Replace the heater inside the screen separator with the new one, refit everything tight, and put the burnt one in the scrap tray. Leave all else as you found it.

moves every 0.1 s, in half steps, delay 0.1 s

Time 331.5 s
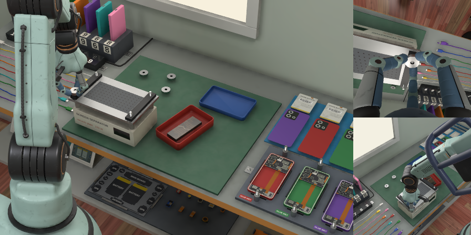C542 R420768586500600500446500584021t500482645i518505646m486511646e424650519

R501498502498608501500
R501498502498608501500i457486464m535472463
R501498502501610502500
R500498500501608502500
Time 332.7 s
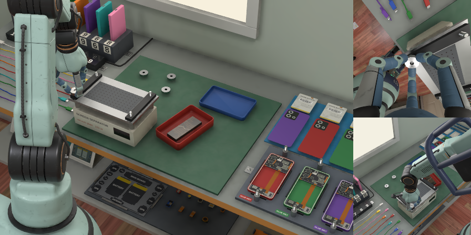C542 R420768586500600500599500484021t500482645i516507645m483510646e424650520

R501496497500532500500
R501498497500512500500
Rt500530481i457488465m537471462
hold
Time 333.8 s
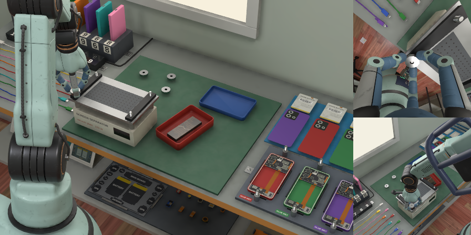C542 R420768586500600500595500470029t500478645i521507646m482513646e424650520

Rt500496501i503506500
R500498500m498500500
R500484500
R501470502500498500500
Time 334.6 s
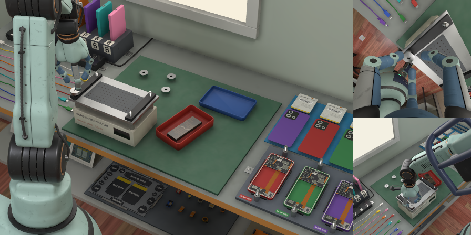C542 R424759590500600500598500481040t500472646i524514646m476514646e425650519

R562498580500438500500
R568496586501428497500
R570496590501422497500
R569498588502420499500
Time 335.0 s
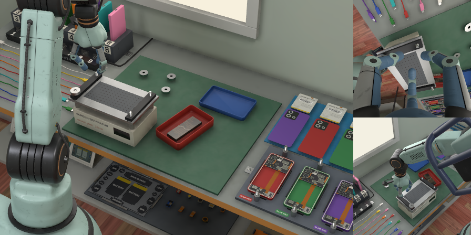C542 R437758608500600500596500529040t500472646i524514646m476514646e429657534

R569506588502420499500
R568516586501422497500
R561540578501432497500
R553564567502444499500
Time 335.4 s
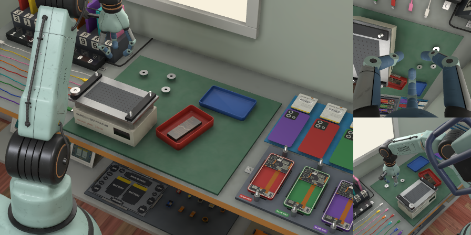C542 R452760627500600499563500578040t500472646i524514646m476514646e435670550

R544578556502458499500
R538584548502472499500
R533582544502484499500
R530574538
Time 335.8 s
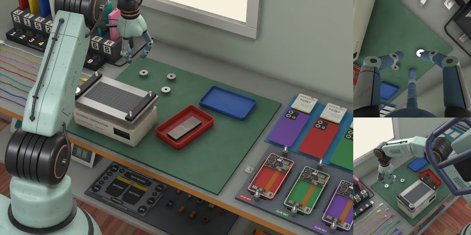C542 R462777639500600499539501592040t500472646i524514646m476514646e441686563

R523558529
R512538518
R505518509
hold
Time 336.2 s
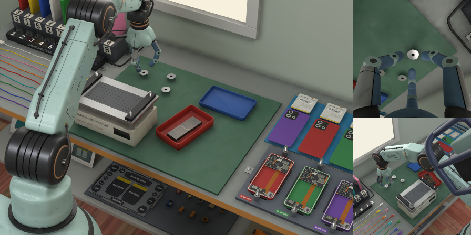C542 R466788645500600500538500593040t500472646i524514646m476514646e443695568

R500500500
hold
R500504500
R500518500
R500532500
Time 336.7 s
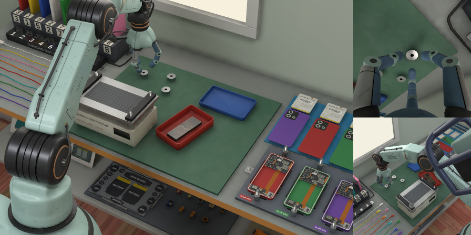C542 R466789645500600500538500593040t500472646i524514646m476514646e443696568

R499536498
R499530498
R500516500
hold
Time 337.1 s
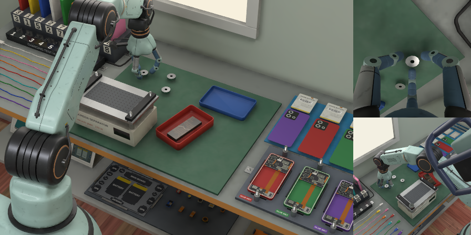C542 R466796645500600500538500593040t500472646i524514646m476514646e443698569

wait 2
Rt500504500i497498500m504498500
hold
Rt500504500
Rt500504500i497498500m504498500
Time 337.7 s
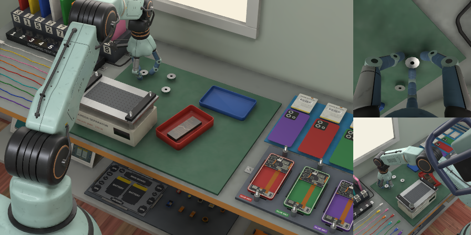C542 R466796645500600500538500592034t500476646i522513646m479513646e443698569

Rt500504500i497498500m504498500
Rt500504500i497498500m504498500
Rt500504500i497498500m504497500
Rt500499500i497498500m499500500
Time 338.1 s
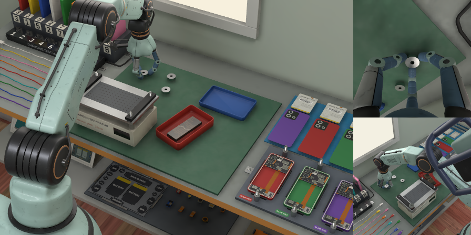C542 R466796645500600500538500592027t500480646i519511646m482511647e443698569

Rt500501500i499499500m502498499
Rt500505498i495497498m506496497
Rt500507497i494497497m508495496
Rt500505498i495498498m506496497
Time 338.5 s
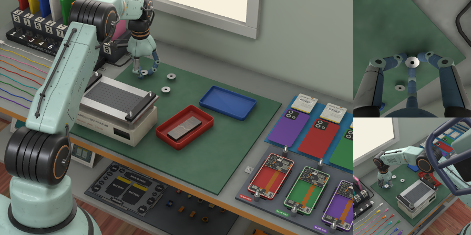C542 R466796645500600500538500592025t500481646i518510646m482511646e443698569

R500492500
R499478498i496498498
R493456492
R483432482
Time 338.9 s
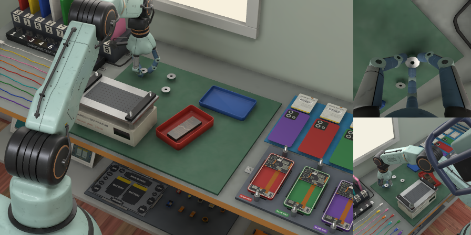C542 R466791644500600500538500592025t500481646i518510646m482511646e443695568

R475424475500494500500
R473424471500486500500
R474432473498466501500
R477438474497438499500i495497498m507496497
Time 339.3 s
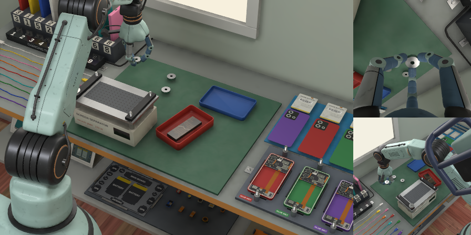C542 R460775638500600500525500597025t500481646i518510646m482511646e439682560

R478442476499416498500t500505498i494497498
R479444478500406500500t500506498i493496497m508495497
R475444475498398501500
R473450471497398499500
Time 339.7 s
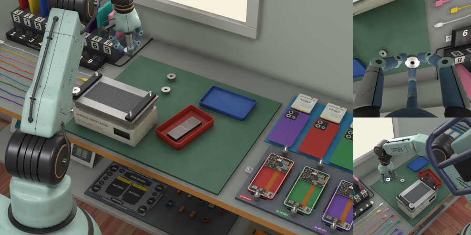C542 R455763633500600501456499590024t500481646i518510646m482511646e436673553

R468458467499398498500m508495496
R463466461499396498500
R458478457497396499500
R457490455498398501500
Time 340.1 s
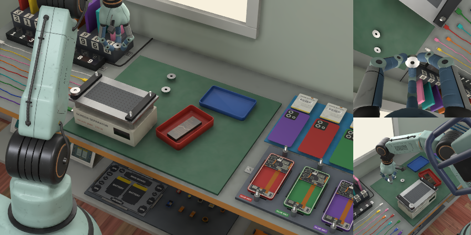C542 R447756624501600500406500534024t500481646i518510646m483511646e432664544

R456498453500398500500
R456502453500400500500
R457502455497396499500
R464502463499398498500
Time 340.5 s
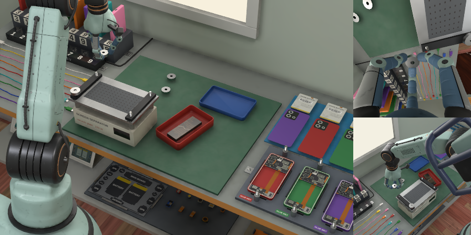C542 R437756614500600500410500457024t500481646i518510646m483511646e428658536

R469504469500400500500
R477504474498402501500
R483502482498418501500
R490504490500442500500
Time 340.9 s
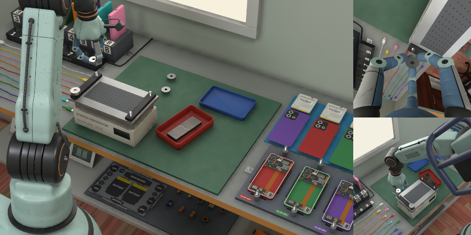C542 R432757608500600500460500408024t500481646i518510646m483511646e427655531

R495506496500468500500
R499502498500488500500t500505498i494498498m506495498
Rt500504498i495499498m505496498
hold
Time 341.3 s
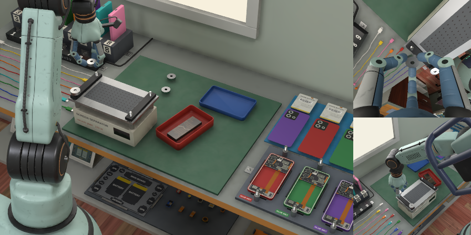C542 R431757607500600500474500403024t500481646i518510646m482511647e426655531

hold
R506510503i496498498
R510522506
R512530505
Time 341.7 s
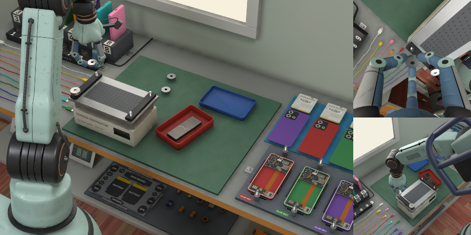C542 R432760608500600500474500403025t500481646i518511646m482511647e427656532

R508532502
R505526502
R503518501
R500514500
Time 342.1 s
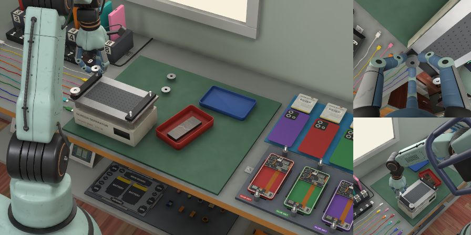C542 R434765609500600500474500403024t500481646i518511646m482511647e428658535

R499512498
R500506500
hold
Rm507496497
hold
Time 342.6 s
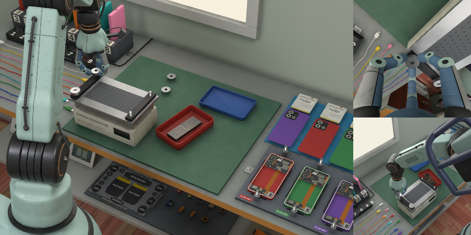C542 R433767608500600500474500403024t500481646i518511646m482510647e428658536

R500500500500502500500t500506498i494496498m509495496
R502500499500522500500t500509496i490494495m513493493
R502500499500546500500t500510495i488493494m515492492
R502500499500572500500t500511495
R502500499500592500500t500512495i486494494m516490492
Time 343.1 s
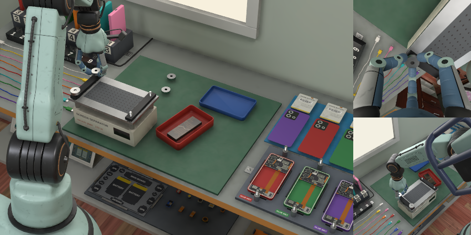C542 R433767608500600500451500413023t500481646i518509645m483511646e428658536

R502500499500600500500i486494493m516489491
R502500499500602500500
R501500497500604500500
R499500498500602500500
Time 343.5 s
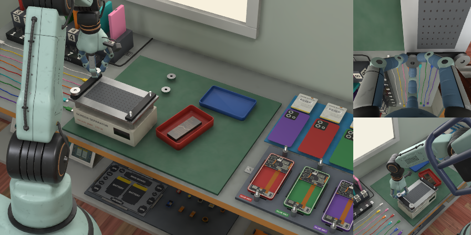C542 R434767608500600500405500470023t500482646i518509645m483511646e428658536

R500500500501604502500
R500500500501602502500
R500500500500600500500
R500500500500602500500
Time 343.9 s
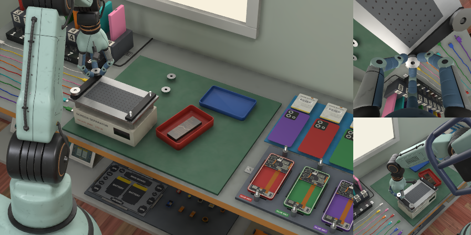C542 R434767608500600500411500545023t500482646i518509645m483511646e427658536

R500500500501604502500i485495493m515488491
R500500500501604502500
R500500500501604502500
R498500501501604502500
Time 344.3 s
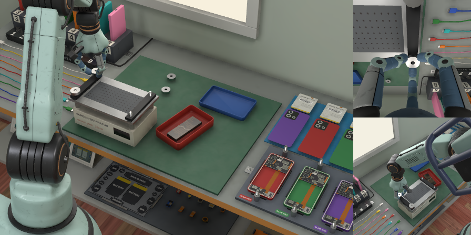C542 R433767608500600500469500595023t500482646i518510645m483511646e427658535

R500500500499602503500
R501500502498602501500
R501500502500604500500
R501500502502602499500
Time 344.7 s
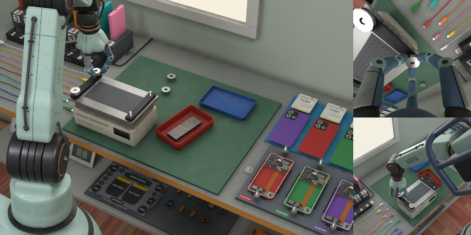C542 R433767608500600499545500589023t500482646i518510645m483511646e427658536

R501500502501602502500
R501500502501604502500
R501500502500602500500
R501500502500602500500
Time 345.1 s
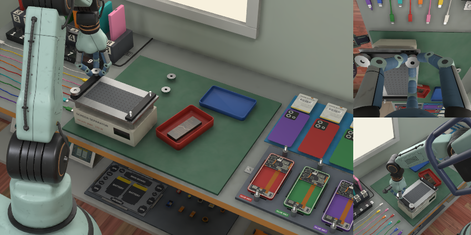C542 R433767608500600500595500532023t500482646i518510645m483510646e427658536

R501500502501602502500
R503500501503602501500
R503500501500602500500
R503500501500604500500
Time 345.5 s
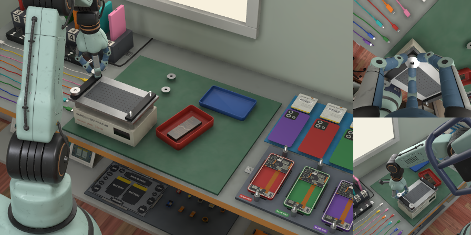C542 R433767608500600500590500456023t500482646i517510645m483510646e428658536

R503500501500600500500
R502500499500600500500
R502500499500586500500
R502500499500568500500
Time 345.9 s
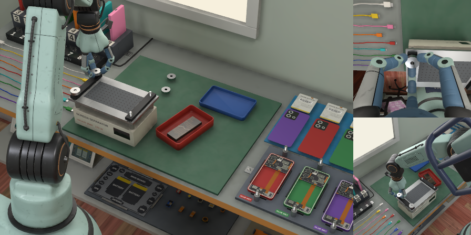C542 R433767609500600500536500407023t500482646i517510645m482510646e428658536

R500500500500540500500
Rt499512494i486496494m516490491
hold
hold
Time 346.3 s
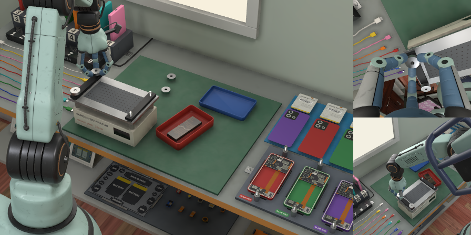C542 R433767609500600500512500401023t500482646i517510645m482510646e428658536

Rt500506497i493497497m508495496
R501500497500494500500t500499500i500499500m500499500
R501500497500470500500t500498500i502501500m498501500
R499500498500444500500t500496500i504502500m497502500
R499500498500418500500t500496500i504502500m497503500
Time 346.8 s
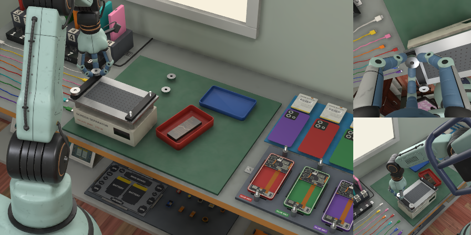C542 R434767608500600500528500404027t500479646i518511646m480511646e428658536

R500500500500400500500i502501500
R500500500499392498500t500498500
R500500500501390497500t500498500i501501500
R500500500500392500500i501501501
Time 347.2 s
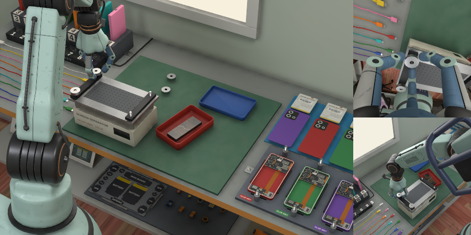C542 R433767608500600500586500449033t500475646i521512646m478513647e427658536

R500498500500392500500i502501501m499500500
R500500500500390500500t500499500
R500500500500390500500
R500500500500392500500
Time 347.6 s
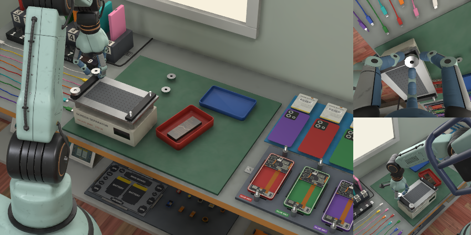C542 R433767608500600500596500529036t500474646i522513646m477513647e428658536

R500500500499392498500
R500500500499390498500
R500500500500390500500
R500500500500390500500
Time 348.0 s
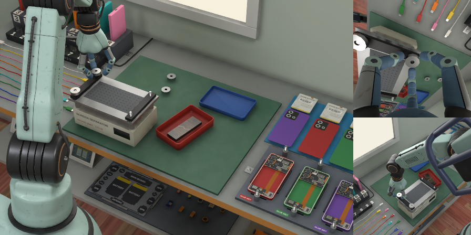C542 R433767608500600500544500590036t500474646i523513647m477513647e428658536

R500500500499390498500
R500500500499390498500
R500500500500390500500
R500500500500390500500
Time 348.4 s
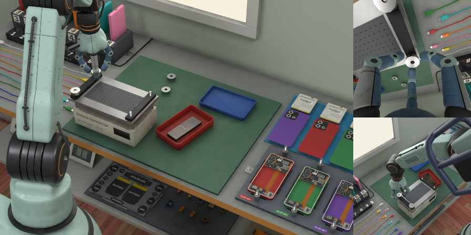C542 R433767608500600500463500593036t500474646i523513647m477513647e428658536

R500500500500392500500
R500500500499392498500
R500500500499392498500
R500500500500392500500
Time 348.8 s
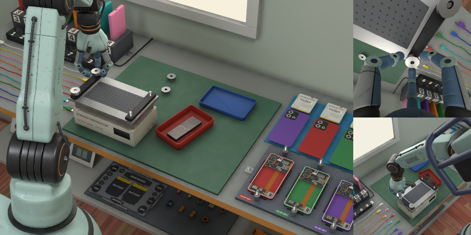C542 R433767608500600500406500535037t500474646i523513647m477513647e427658536

R500500500500392500500
R500500500502390499500
R500500500502396499500
R500500500499410498500
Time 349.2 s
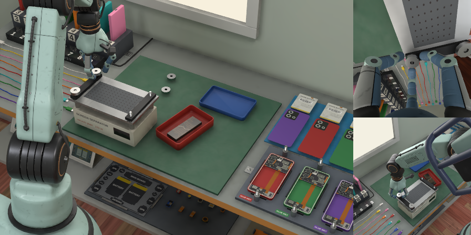C542 R433767608500600500411500455037t500474646i523513647m477513647e428658536

R500500500499432498500
R500500500500460500500
R500500500
R500500500500498500500
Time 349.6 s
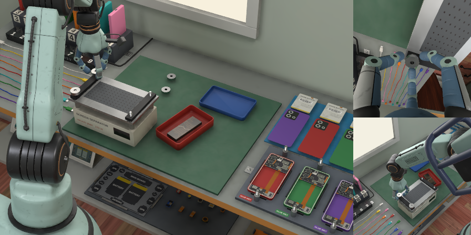C542 R433767608500600500437500422037t500474646i523513647m477513647e428658536

hold
Rt500504500i496498500m504498500
R500500500500502500500
R500500500500504500500t500504500i496498500m504498500
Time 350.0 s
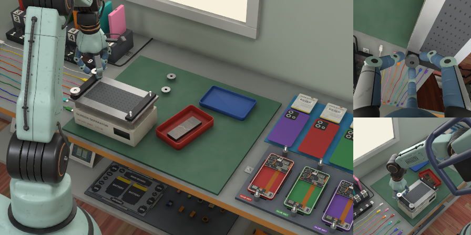C542 R433767608500600500437500422031t500476646i520512647m479512647e428658536

R500500500500506500500t500504500i496498500m505498500
R500500500500512500500t500504500i496498500m504498500
R500500500500528500500t500504500i499500500m502499500
R500500500500548500500t500502499i496498498m503498498
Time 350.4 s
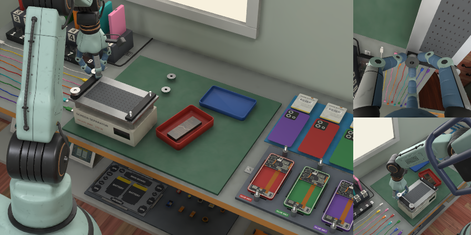C542 R433767608500600500428500430026t500480647i519510647m482511647e427658536

R500500500500574500500t500506497i490495495m510493495
R500500500501596502500t500511495i484491492m515489492
R501500502501606502500t500512494i483491491m516488491
R501500502500608500500
